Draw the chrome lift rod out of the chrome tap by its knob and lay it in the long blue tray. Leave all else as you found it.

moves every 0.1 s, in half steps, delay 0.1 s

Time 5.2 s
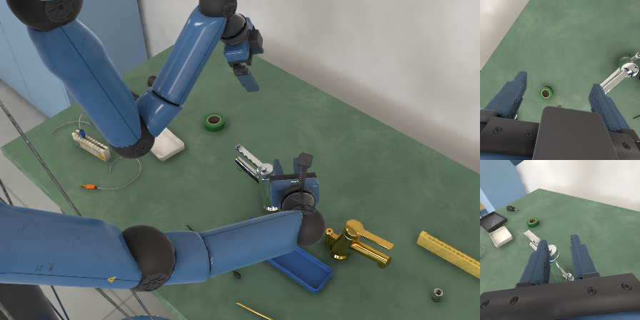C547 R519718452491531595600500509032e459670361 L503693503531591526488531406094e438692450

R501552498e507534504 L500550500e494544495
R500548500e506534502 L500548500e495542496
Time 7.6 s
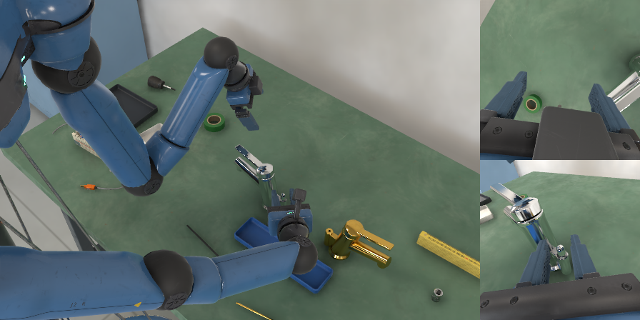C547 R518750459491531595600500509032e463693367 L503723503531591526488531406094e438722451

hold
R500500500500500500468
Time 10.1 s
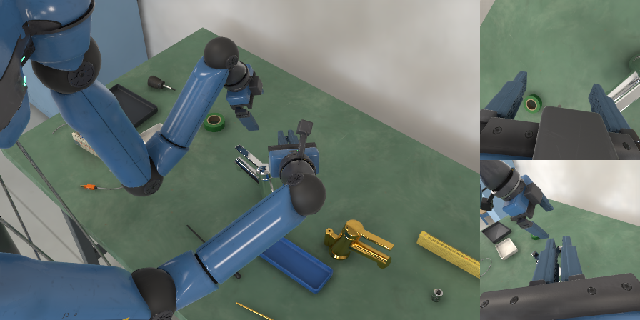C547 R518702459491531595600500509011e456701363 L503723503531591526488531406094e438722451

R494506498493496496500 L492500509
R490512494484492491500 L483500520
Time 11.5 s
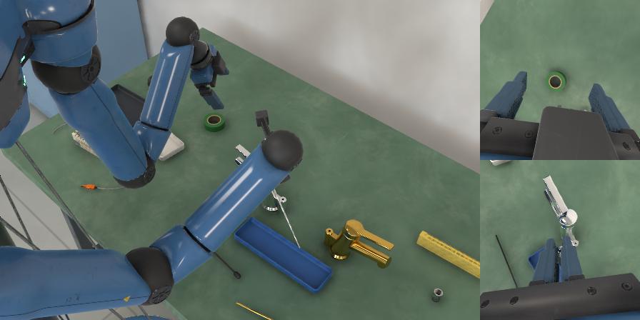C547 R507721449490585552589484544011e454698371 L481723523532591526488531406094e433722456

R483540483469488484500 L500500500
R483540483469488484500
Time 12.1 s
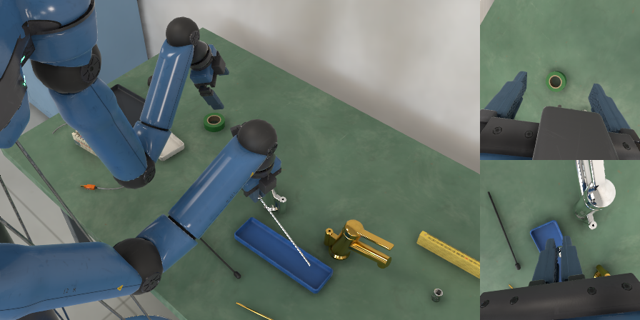C547 R502735444500598520578488562011e449699377 L481723524532591526488531406094e433722456

hold
hold
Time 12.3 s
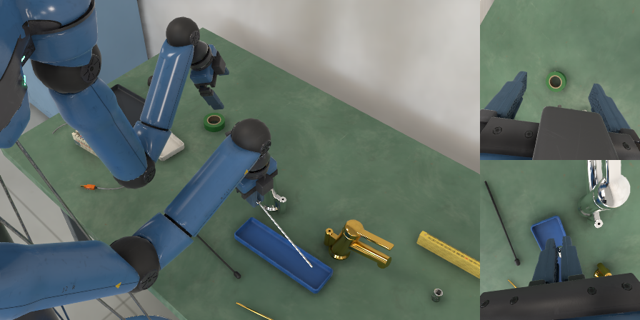C547 R501737443503599515576488564011e447699378 L481723524532591526488531406094e433722456

hold
R502510489497496503500
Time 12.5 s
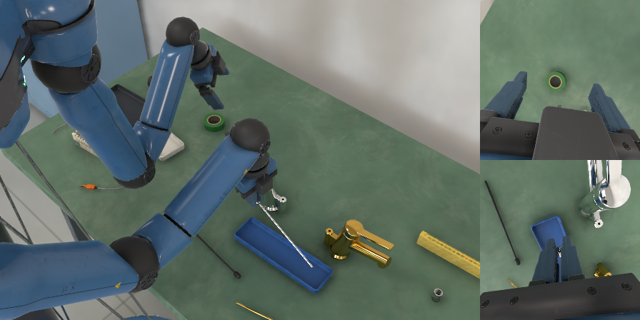C547 R501737443503599515576488564011e447699378 L481723523532591526488531406094e433722456

R504520480495490506500
R504528474491482508500
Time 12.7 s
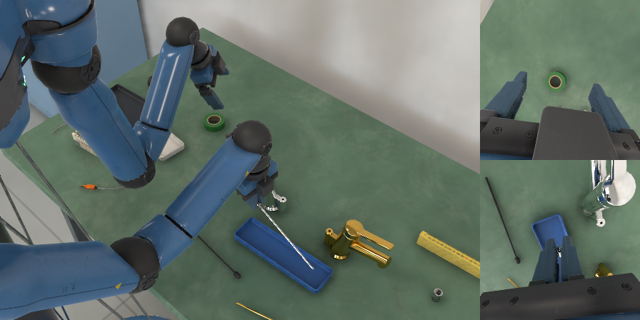C547 R502739442501599513574490566011e447699378 L481723523532591526488531406094e433722456

R503530476489480509500
R502528483491484508500
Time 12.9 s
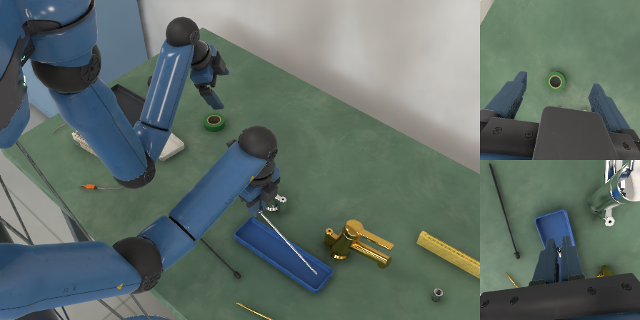C547 R502742439497600509570495572011e448699377 L481723523532591526488531406094e433722456

R499524492496490505500
R497524497499494502500
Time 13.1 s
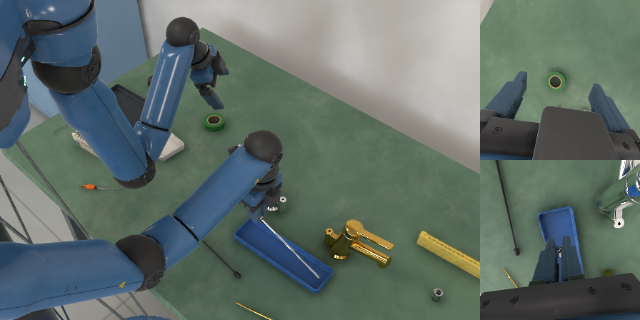C547 R502745437494600506566499575011e450697378 L481723523532591526488531406094e433722456

R493526502
R492530506
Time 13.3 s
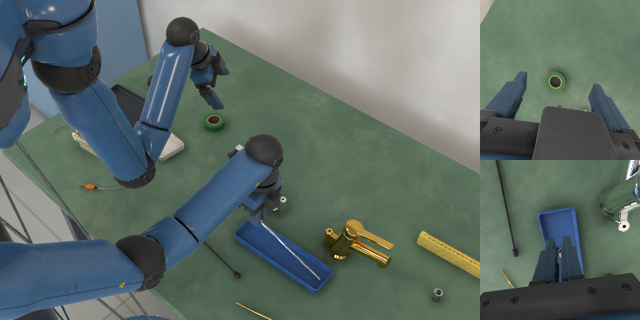C547 R502748437493600506564500577011e450697377 L481723524532591526488531406094e433722456

R491534508
R491536508
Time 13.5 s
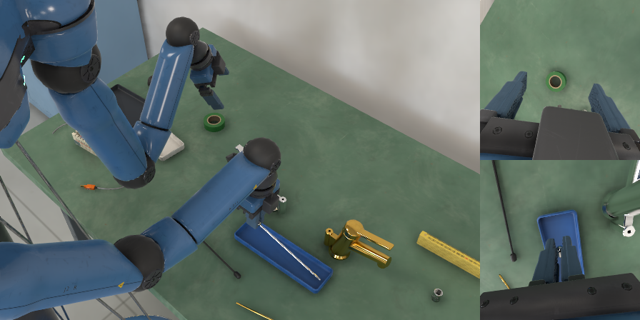C547 R501751438494600505564500577011e449698378 L481723523532591526488531406094e433722456

R492538506
R493538505
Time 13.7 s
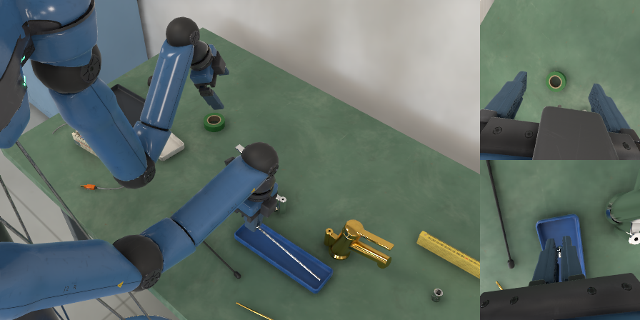C547 R500756439494600505564500577011e449698378 L481723524532591526488531406094e433722456

R495536503
R499528502
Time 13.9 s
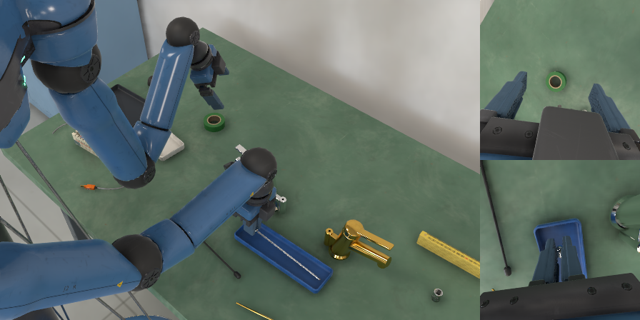C547 R499760439494600505564500577011e448698378 L481723524532591526488531406094e433722456

R500520500
R500512500
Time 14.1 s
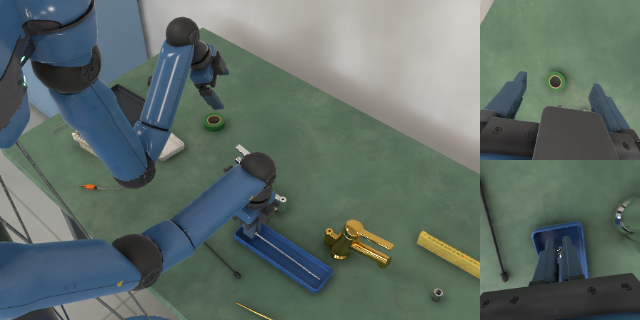C547 R499763439494600505564500577011e448698378 L481723524532591526488531406094e433722456

R500508500
hold
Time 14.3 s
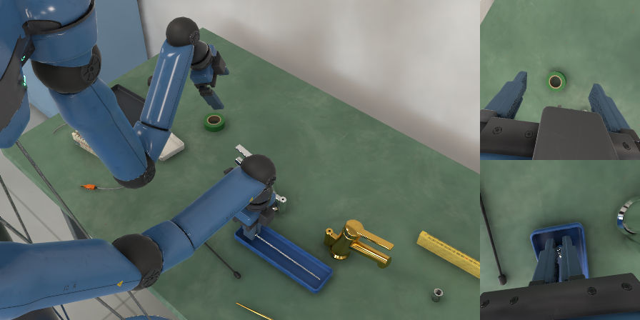C547 R499764439494600506564500577011e448698378 L481723524532591526488531406094e433722456

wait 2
R498500499500500500518
hold
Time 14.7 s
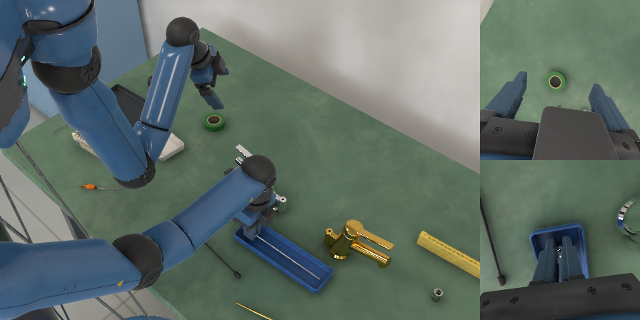C547 R499764439494600506564500577011e448698378 L481723524532591526488531406094e433722456

hold
hold
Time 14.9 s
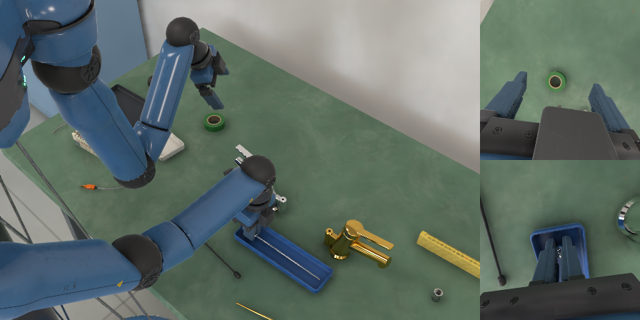C547 R499764439494600506564500577011e448698378 L481723524532591526488531406094e433722456

hold
hold
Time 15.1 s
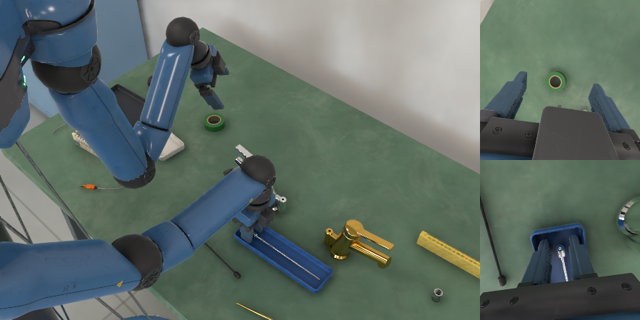C547 R499764439494600506564500577029e448698378 L481723524532591526488531406094e433722456

R500492500
R501478498
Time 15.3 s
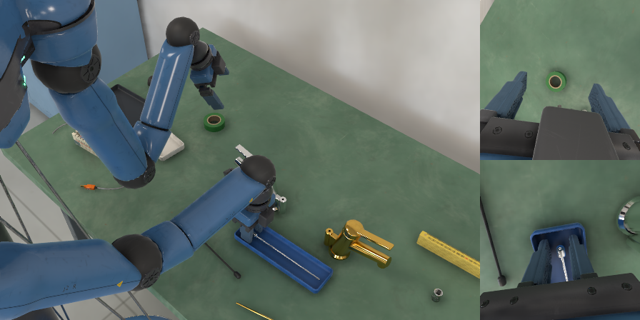C547 R499764439494600506564500577029e448698378 L481723524532591526488531406094e433722456

R504458498
R507438495
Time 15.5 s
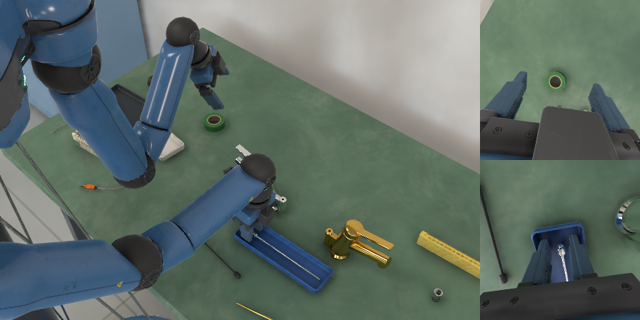C547 R499762439494600506564500577029e448698378 L481723524532591526488531406094e433722456

R507426495
R505424494
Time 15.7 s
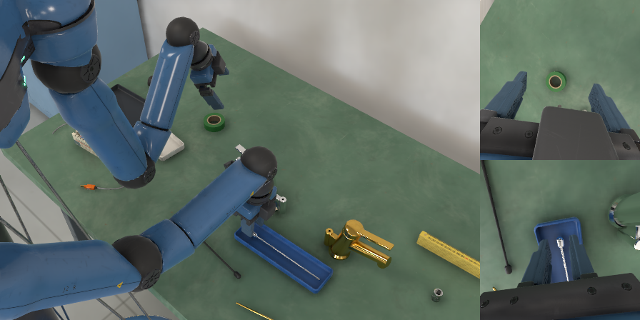C547 R500756439494600506564500576029e448698378 L481723524532591526488531406094e433722456

R505428494
R504434495
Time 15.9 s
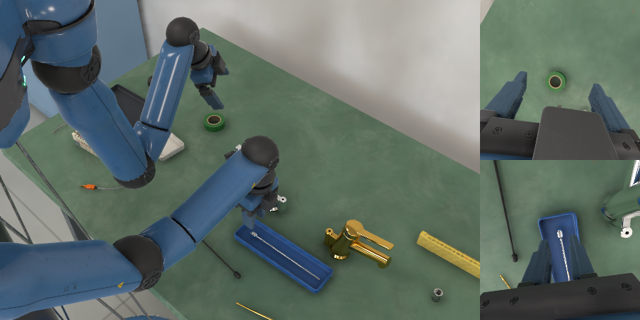C547 R501747438494600506564499576029e449698378 L481723523532591526488531406094e433722456

R503452497499500502500
R501478498
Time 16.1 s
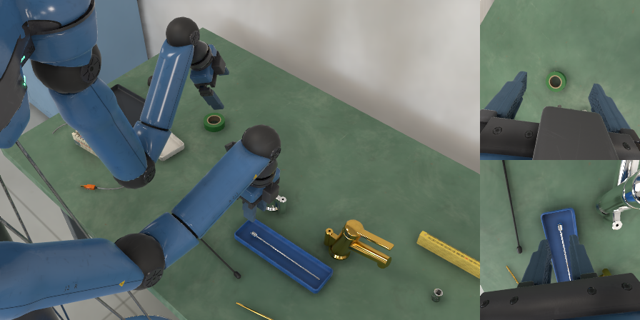C547 R501740438494600506564499576029e450697378 L481723523532591526488531406094e433722456

hold
R500500500
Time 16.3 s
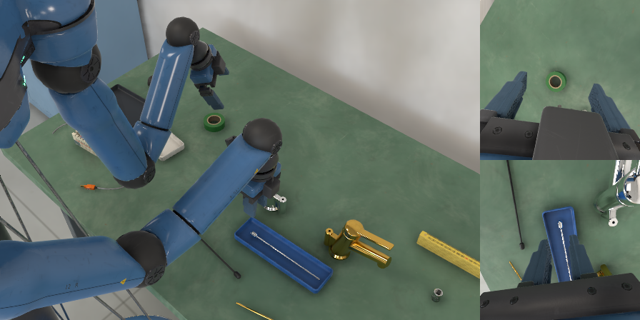C547 R501737437493600506564500576029e450696379 L481723524532591526488531406094e433722456

hold
hold
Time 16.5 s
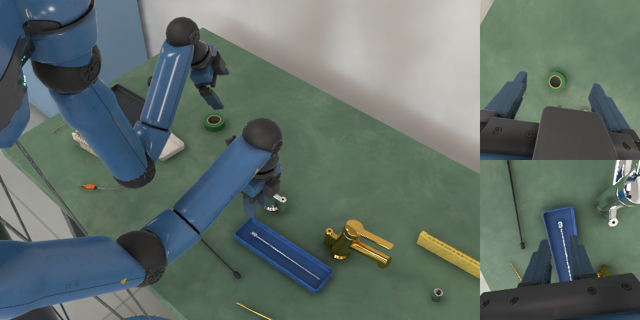C547 R501737437493600505564500576029e451696379 L481723524532591526488531406094e433722456

hold
hold
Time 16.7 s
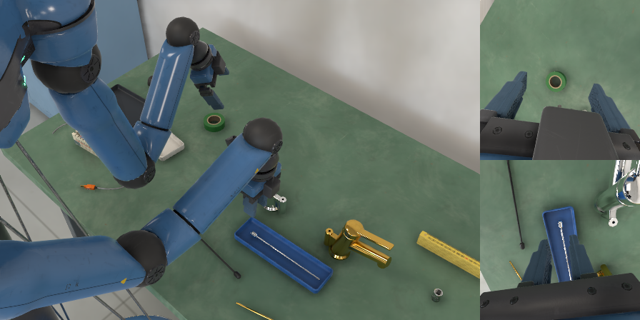C547 R501737437493600505564500576029e451696379 L481723524532591526488531406094e433722456

hold
hold
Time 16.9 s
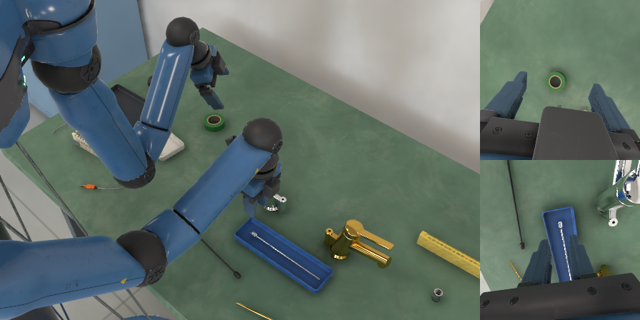C547 R501737437493600505564500576029e451696379 L481723524532591526488531406094e433722456

hold
hold
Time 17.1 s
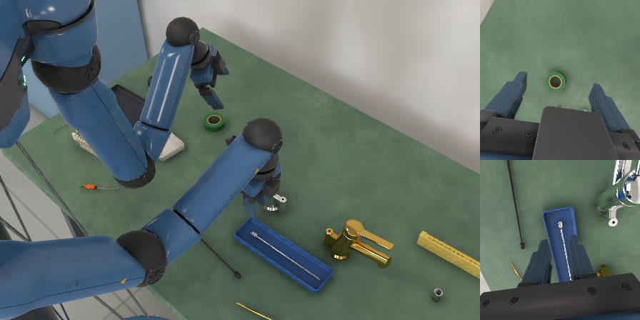C547 R501737437493600505564500576029e451696379 L481723524532591526488531406094e433722456

done
